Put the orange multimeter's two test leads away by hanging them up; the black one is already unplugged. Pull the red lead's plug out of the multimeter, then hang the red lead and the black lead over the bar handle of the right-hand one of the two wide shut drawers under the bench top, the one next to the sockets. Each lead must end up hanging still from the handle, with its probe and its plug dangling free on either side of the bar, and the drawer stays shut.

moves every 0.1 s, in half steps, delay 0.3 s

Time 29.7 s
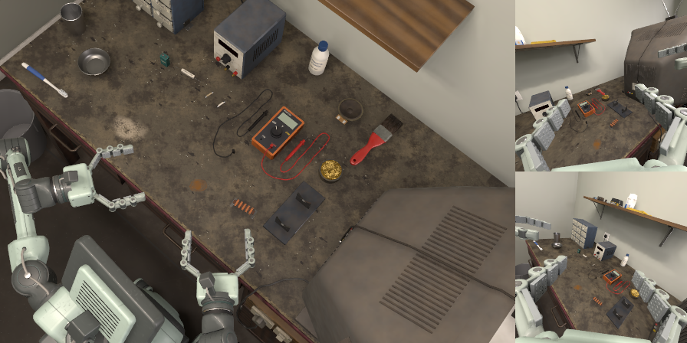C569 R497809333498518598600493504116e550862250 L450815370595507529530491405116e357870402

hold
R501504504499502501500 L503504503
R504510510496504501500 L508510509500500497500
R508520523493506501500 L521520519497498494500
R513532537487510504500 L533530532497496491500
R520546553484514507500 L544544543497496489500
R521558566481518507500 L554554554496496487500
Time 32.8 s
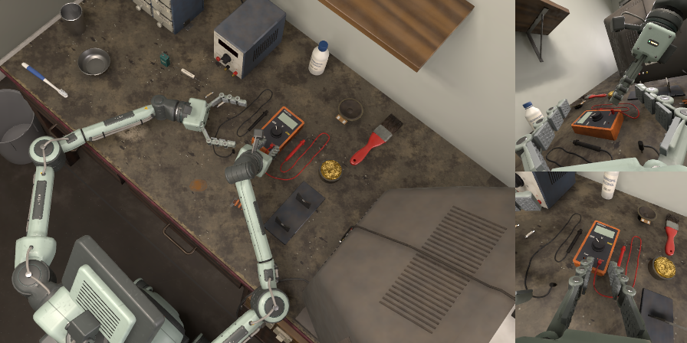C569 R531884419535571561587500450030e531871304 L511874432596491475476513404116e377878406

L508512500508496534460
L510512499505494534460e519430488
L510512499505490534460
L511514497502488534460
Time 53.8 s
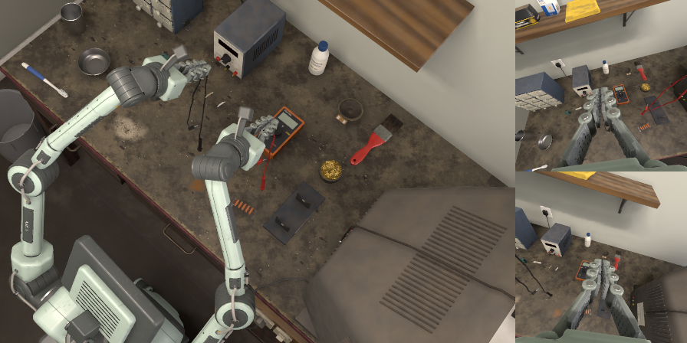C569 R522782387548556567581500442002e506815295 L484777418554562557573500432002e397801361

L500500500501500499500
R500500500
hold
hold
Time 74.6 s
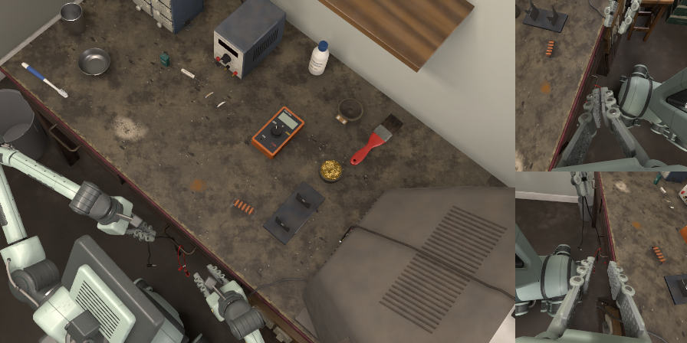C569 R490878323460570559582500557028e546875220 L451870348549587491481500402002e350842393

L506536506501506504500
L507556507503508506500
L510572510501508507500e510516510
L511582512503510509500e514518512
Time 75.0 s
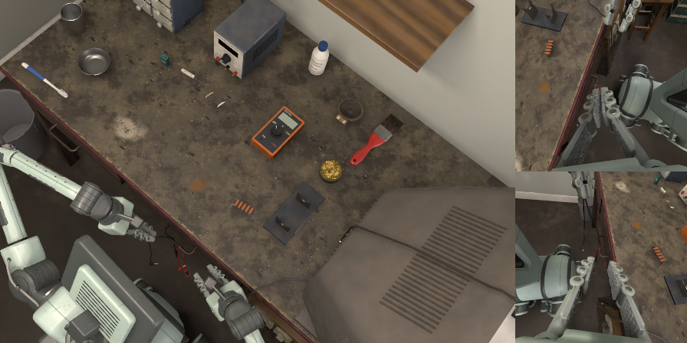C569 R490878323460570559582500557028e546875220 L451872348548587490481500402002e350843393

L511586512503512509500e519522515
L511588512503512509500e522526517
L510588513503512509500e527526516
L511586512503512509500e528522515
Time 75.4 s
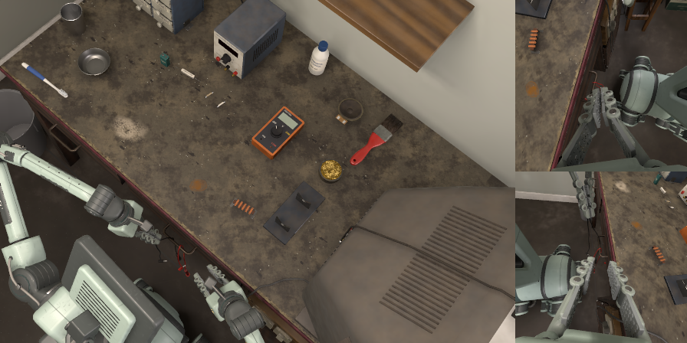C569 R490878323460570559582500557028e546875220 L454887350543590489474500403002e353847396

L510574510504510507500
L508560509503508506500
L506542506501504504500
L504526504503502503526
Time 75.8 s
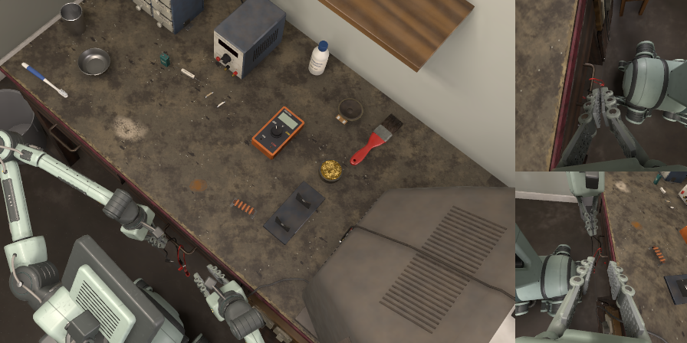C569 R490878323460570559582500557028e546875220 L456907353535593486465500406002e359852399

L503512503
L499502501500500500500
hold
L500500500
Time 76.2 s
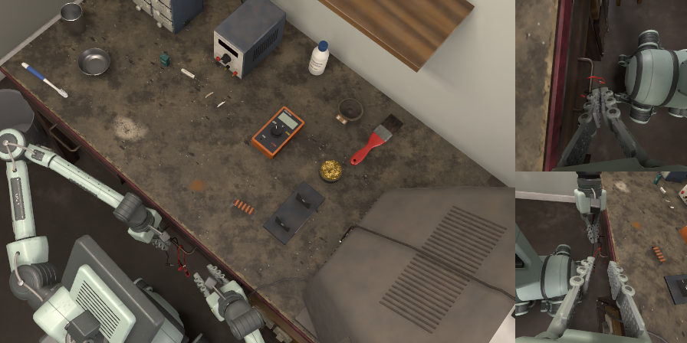C569 R490878323460570559582500557028e547875220 L457917354531594486461500408002e363855401

hold
L500498500
L496492496
L492482491
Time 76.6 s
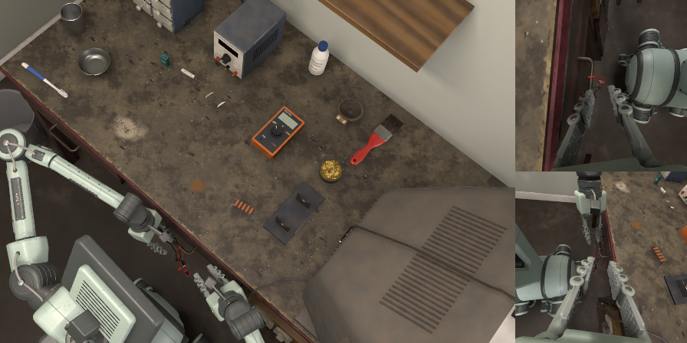C569 R490878323460570559582500557028e547875220 L458917354531594487461500408028e363856401

L486466486
L479454481
L472448482499500499500
L469446494497502494500
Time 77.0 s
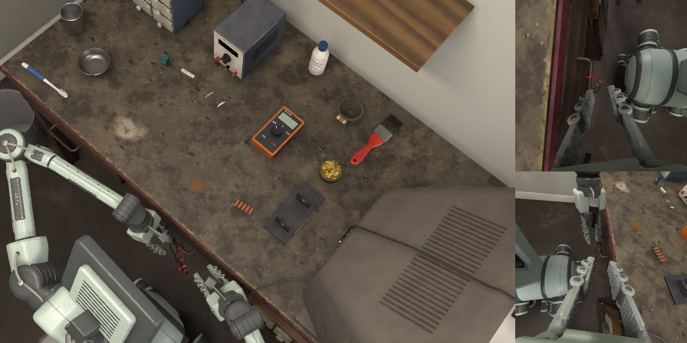C569 R490878323460570559582500557028e547875220 L457916354531594487461500408028e362855401

L461444518495502489500e417516474
L455444540490502481500e391538461
L449444557489504477500
L446442565489504474500
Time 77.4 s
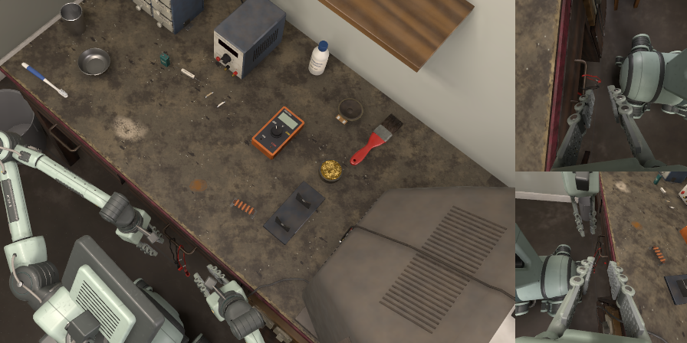C569 R490878323460570559582500557028e546875220 L451904351533593486461500408028e355853398

L446442565488502473500
L448444564488502476500
L453452558491504479500
L462460547492502483500
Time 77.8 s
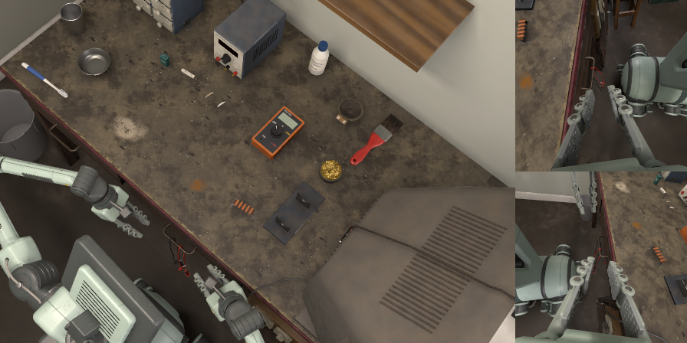C569 R490878323460570559582500557028e546875220 L440891362548585479459500409028e331864388

L474474533495500489500
L485484519496500493500
L493492510
hold
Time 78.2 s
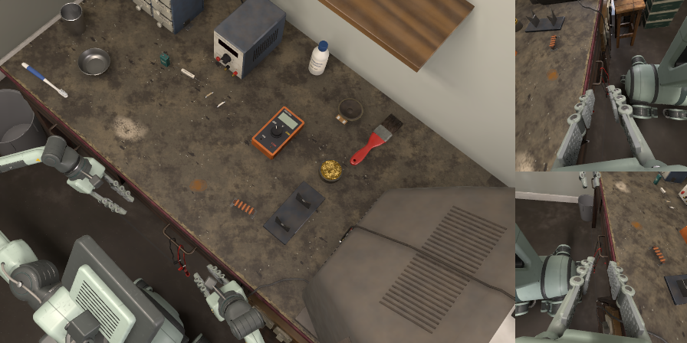C569 R490878323460570559582500557028e546875220 L430880374561574471457500410028e318873378

hold
hold
hold
hold
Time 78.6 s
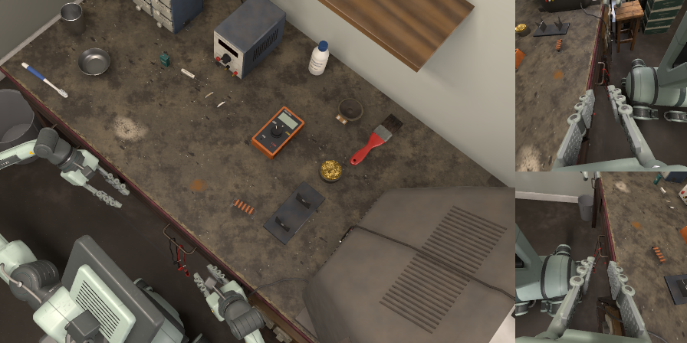C569 R490878323460570559582500557028e546875220 L428878377564571470457500410028e316874376

hold
hold
hold
hold
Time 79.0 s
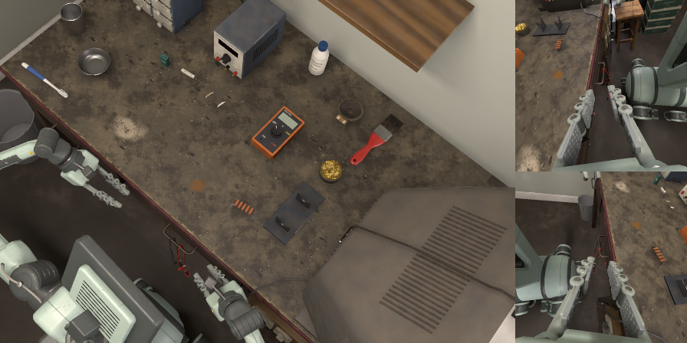C569 R490878323460570559582500557028e546875220 L428878377564571470457500410028e316874376

hold
hold
hold
hold
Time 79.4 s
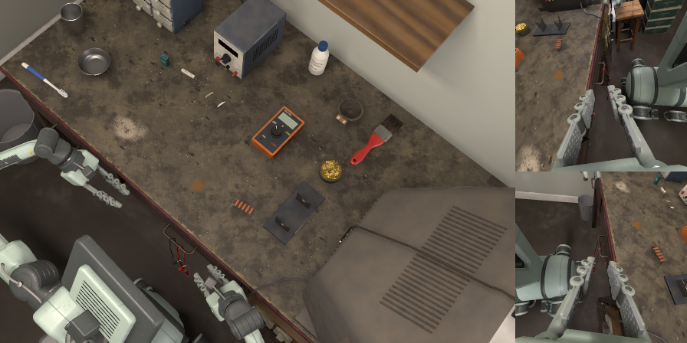C569 R490878323460570559582500557028e546875220 L428878377564571470457500410028e316874376

hold
hold
hold
hold
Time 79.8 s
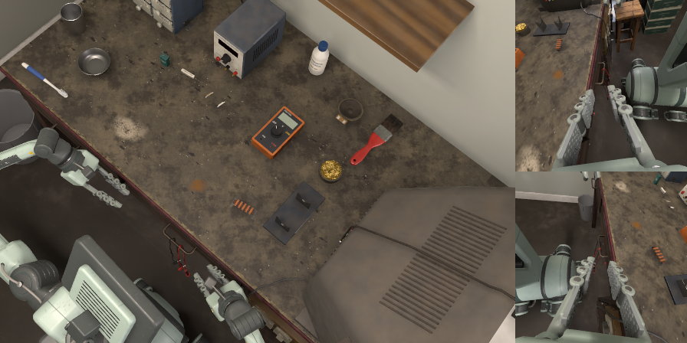C569 R490878323460570559582500557028e546875220 L428878377564571470457500410028e316874376

hold
hold
hold
hold
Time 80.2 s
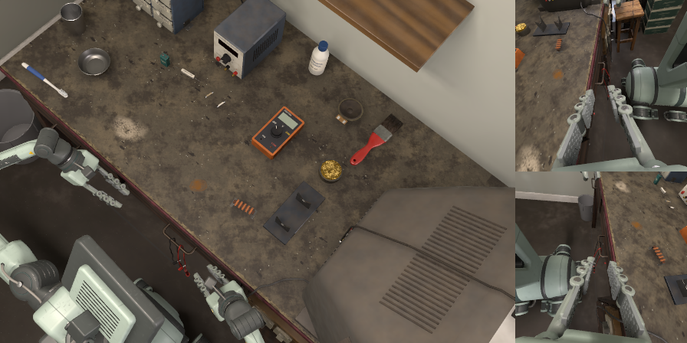C569 R490878323460570559582500557028e546875220 L428878377564571470457500410028e316874376

hold
hold
hold
hold
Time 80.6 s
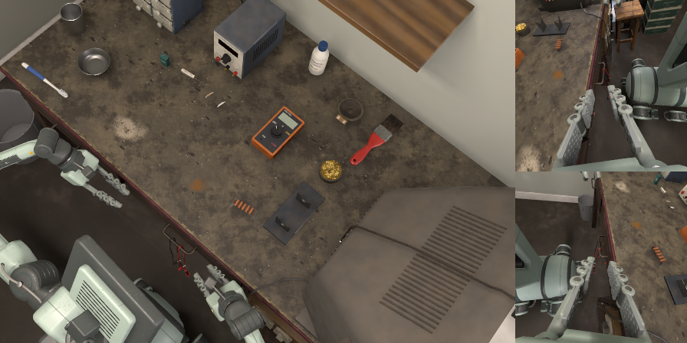C569 R490878323460570559582500557028e546875220 L428878377564571470457500410028e316874376

done
